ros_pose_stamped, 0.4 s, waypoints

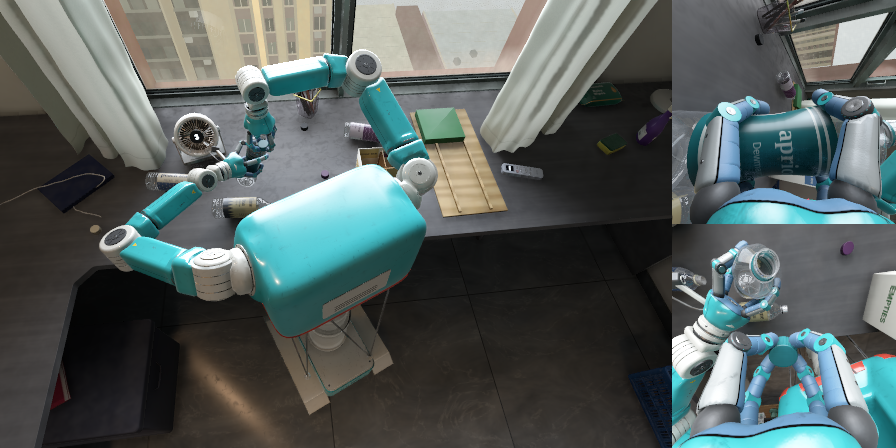R 392 16 1075, 0 -1 -100, -97 -26 0, 23, tips 0 -17 122, 17 0 122, 0 20 123, -20 0 123. L 480 19 929, 27 -92 -29, 63 -6 78, 66, tips 0 47 122, 29 0 121, 0 -32 121, -44 0 123. Base. Camera -357 232 1930, 42 -27 -87, -49 -87 4
right_pose: {position: {x: 0.3918, y: 0.0164, z: 1.0755}, orientation: {x: 0.793, y: -0.610, z: 0.003, w: 0.002}}
right_gripper: {position: 0.0234}
right_thumb: {thumb_x: 0.0000, thumb_y: -0.0173, thumb_z: 0.1224}
right_index: {index_x: 0.0165, index_y: 0.0000, index_z: 0.1224}
right_middle: {middle_x: 0.0000, middle_y: 0.0195, middle_z: 0.1226}
right_ring: {ring_x: -0.0202, ring_y: 0.0000, ring_z: 0.1228}
left_pose: {position: {x: 0.4800, y: 0.0193, z: 0.9286}, orientation: {x: 0.720, y: 0.354, z: -0.101, w: 0.589}}
left_gripper: {position: 0.0660}
left_thumb: {thumb_x: 0.0000, thumb_y: 0.0470, thumb_z: 0.1224}
left_index: {index_x: 0.0295, index_y: 0.0000, index_z: 0.1214}
left_middle: {middle_x: 0.0000, middle_y: -0.0324, middle_z: 0.1214}
left_ring: {ring_x: -0.0437, ring_y: 0.0000, ring_z: 0.1227}
base: {forward: 0.0000, left: 0.0000, turn_left: 0.000}

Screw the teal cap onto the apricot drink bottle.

right_pose: {position: {x: 0.3930, y: 0.0587, z: 1.1076}, orientation: {x: 0.910, y: -0.414, z: 0.001, w: 0.003}}
right_gripper: {position: 0.0087}
right_thumb: {thumb_x: -0.0010, thumb_y: 0.0047, thumb_z: 0.1085}
right_index: {index_x: -0.0125, index_y: 0.0000, index_z: 0.1039}
right_middle: {middle_x: -0.0040, middle_y: -0.0125, middle_z: 0.1006}
right_ring: {ring_x: 0.0137, ring_y: 0.0000, ring_z: 0.0980}
left_pose: {position: {x: 0.4365, y: 0.0312, z: 0.9463}, orientation: {x: 0.608, y: 0.331, z: -0.194, w: 0.695}}
left_gripper: {position: 0.0514}
left_thumb: {thumb_x: 0.0000, thumb_y: 0.0315, thumb_z: 0.1209}
left_index: {index_x: 0.0205, index_y: 0.0040, index_z: 0.1194}
left_middle: {middle_x: -0.0060, middle_y: -0.0223, middle_z: 0.1194}
left_ring: {ring_x: -0.0217, ring_y: 0.0035, ring_z: 0.1177}
base: {forward: -0.0003, left: 0.0001, turn_left: -0.002}
